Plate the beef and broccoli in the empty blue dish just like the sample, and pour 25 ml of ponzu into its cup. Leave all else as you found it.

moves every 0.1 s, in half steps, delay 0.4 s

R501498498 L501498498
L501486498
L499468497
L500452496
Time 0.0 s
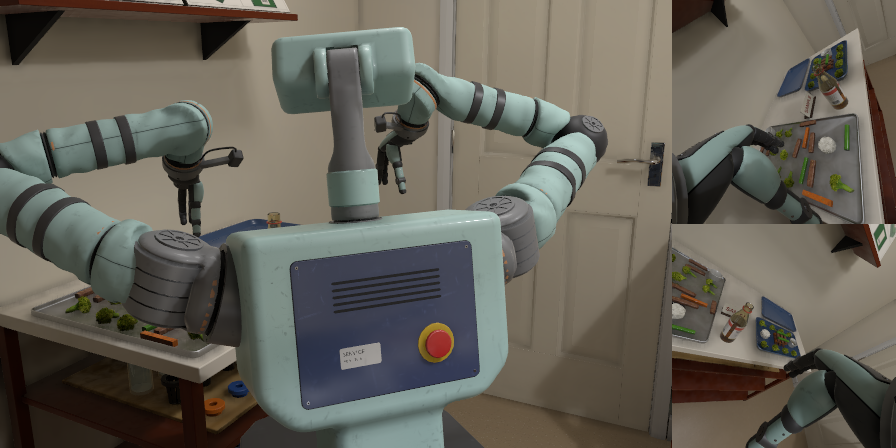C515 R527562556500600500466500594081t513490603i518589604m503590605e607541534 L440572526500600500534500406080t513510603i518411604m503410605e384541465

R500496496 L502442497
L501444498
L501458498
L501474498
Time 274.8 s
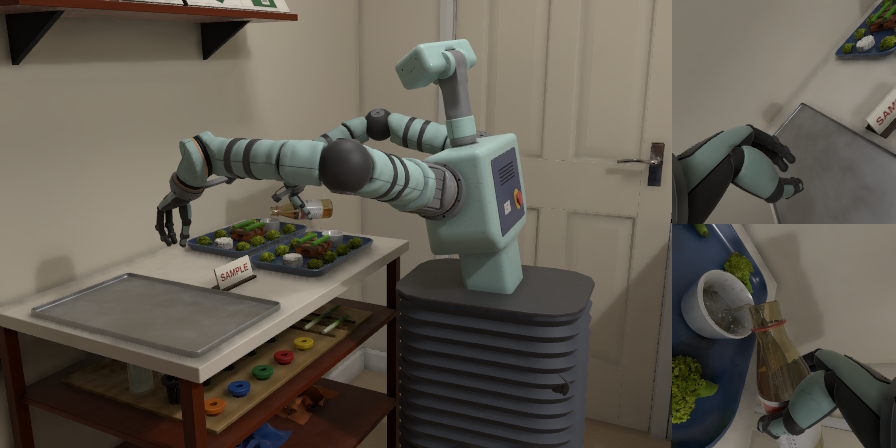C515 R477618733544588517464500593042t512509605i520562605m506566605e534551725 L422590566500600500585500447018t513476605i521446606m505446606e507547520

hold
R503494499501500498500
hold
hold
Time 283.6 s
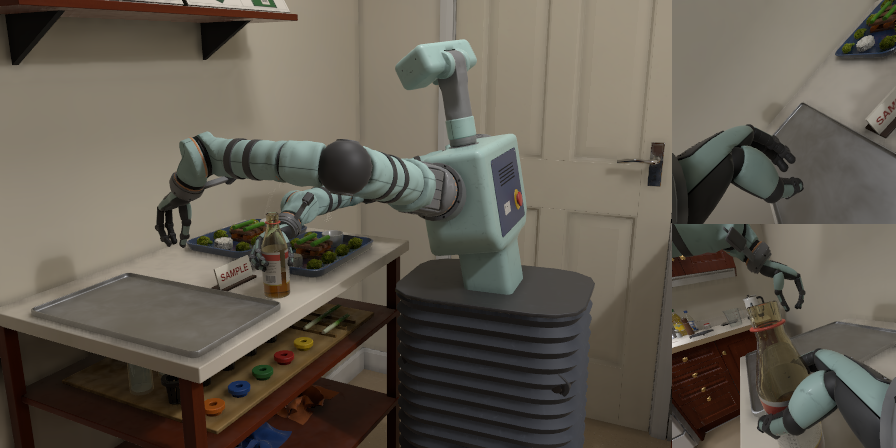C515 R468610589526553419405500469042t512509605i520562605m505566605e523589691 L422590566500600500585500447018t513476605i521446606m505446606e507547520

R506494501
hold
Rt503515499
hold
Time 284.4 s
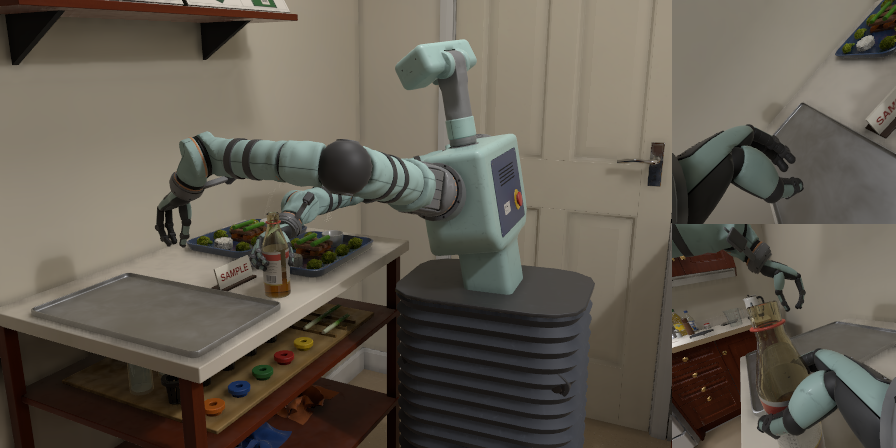C515 R469610588526553419405500469042t512509605i520562605m505566605e523589691 L422590566500600500585500447018t513476605i521446606m505446606e507547520

Rt500499500i500502500m500502499
Rt500498500i500503500m500503499
Rt501491500i500513500m500510500
Rt501484498i500516500m500515500
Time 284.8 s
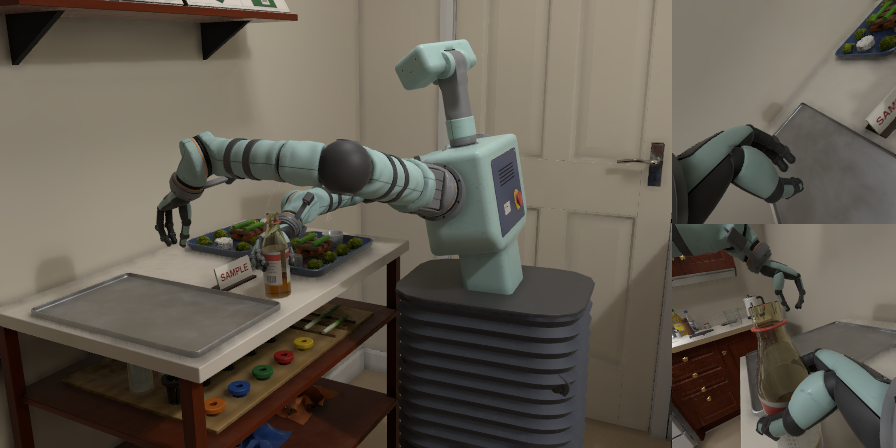C515 R469610589526553419405500469045t512507605i520563605m506567606e523589691 L422590566500600500585500447018t513476605i521446606m505446606e507547520

Rt502481496i500515500m500515500
Rt501490498m500509500
Rt500499500i500506500
Rt500505502
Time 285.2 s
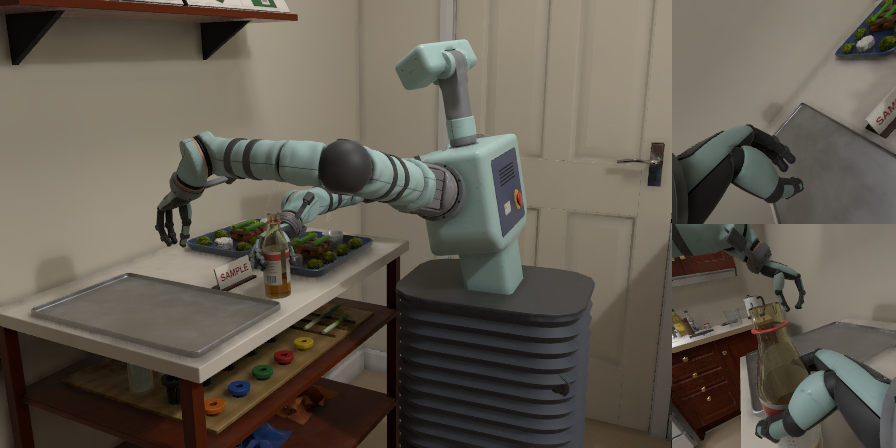C515 R469610589526553419405500469054t512503605i520568605m506572605e523589691 L422590566500600500585500447018t513476605i521446606m505446606e507547520

hold
Rt500503501
R500496512
R494494531
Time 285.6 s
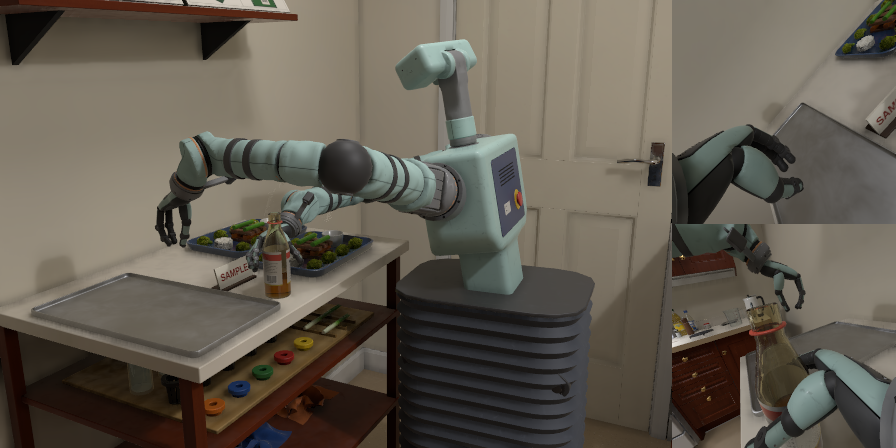C515 R469610589526553419405500469081t513488603i520584605m506586605e523588691 L422590566500600500585500447018t513476605i521446606m505446606e507547520

R485492556
R478490580
R482474586
R489448577
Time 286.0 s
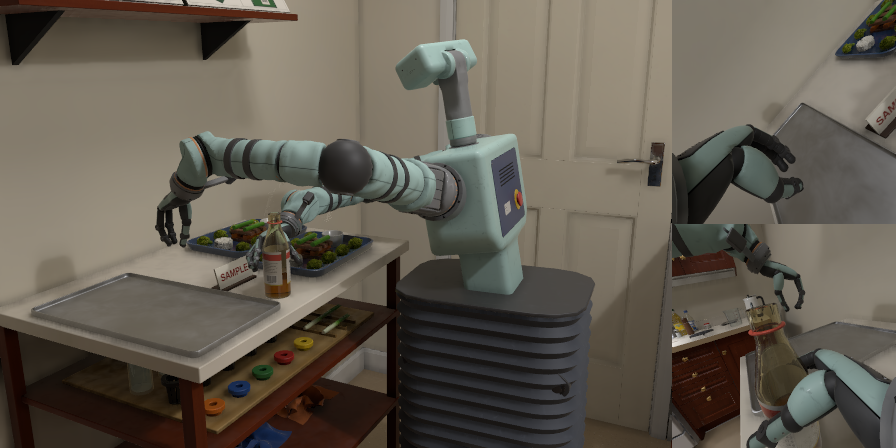C515 R468610590526553419405500469081t513492604i520586605m506586606e523589692 L422590566500600500585500447018t513476605i521446606m505446606e507547520

R504422550506504501500
R522404517519510504500
R544402490536518506500
R564412472551528508500e501328478
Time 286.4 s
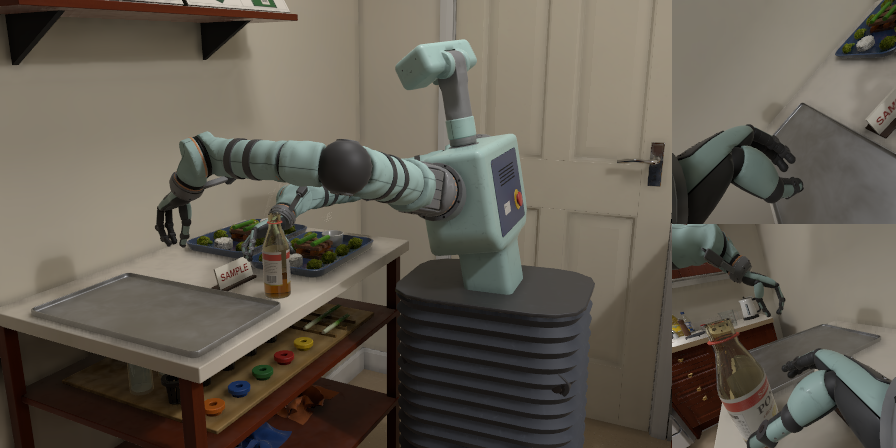C515 R464607605526553419405500469081t513493604i520586605m506586606e525589702 L422590566500600500585500447018t513476605i521446606m505446606e507547520

R574430466555534508500
R574448466552532506500
R566466473540524506500
R550482480525514505500
